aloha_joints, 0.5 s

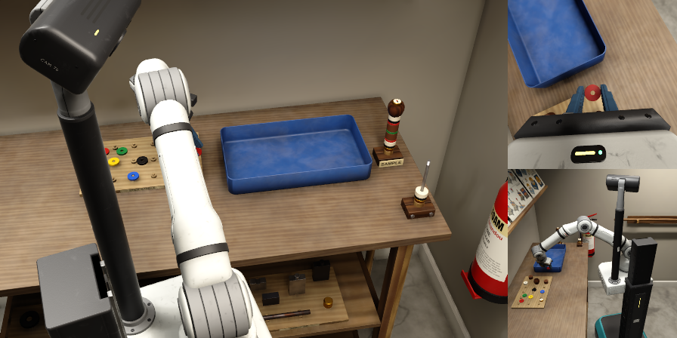R joints -86 51 74 -26 72 -48, 192 601 115, 40 -26 -88, -55 -84 0, 31. Torso joints 551. Base. Camera -71 -582 1138, 25 69 -68, 93 -36 -2
[-1.508, 0.896, 1.284, -0.457, 1.258, -0.842, 0.28, 0.551, 0.000, 0.000, 0.000]

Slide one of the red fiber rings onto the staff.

[-1.348, 0.734, 1.484, -0.516, 1.168, -0.944, 0.00, 0.551, 0.000, 0.000, 0.000]
